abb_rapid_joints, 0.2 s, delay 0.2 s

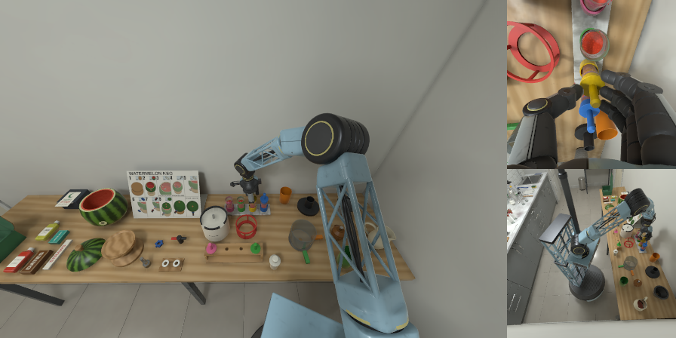R joints -25 49 28 93 -42 46 51, 621 485 143, 14 -6 -99, 91 40 11, 27, tips 0 -26 175, 30 24 178, 0 25 178, -30 24 178. Torso joints 573. Base. Head 22 41. Camera 18 235 933, 70 28 -66, 37 -93 0
MoveAbsJ [-24.9,48.9,27.8,93.0,-41.8,46.1,50.9], vmax, fine, tool0;
g_MoveTo 27.3;
Set_thumb [0.0,-26.0,175.3];
Set_index [30.3,23.7,177.8];
Set_middle [0.0,24.6,178.3];
Set_ring [-30.3,24.0,178.0];
Set_torso [573.4];
Set_base [0.0,0.0,0.0];
Set_head [21.9,41.3];

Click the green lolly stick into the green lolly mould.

MoveAbsJ [-24.4,47.3,28.5,93.0,-40.7,47.5,49.9], vmax, fine, tool0;
Set_thumb [0.0,-25.9,176.3];
Set_index [30.3,23.8,177.8];
Set_middle [0.0,25.0,179.0];
Set_ring [-30.3,24.4,178.0];
Set_base [0.1,0.0,0.0];
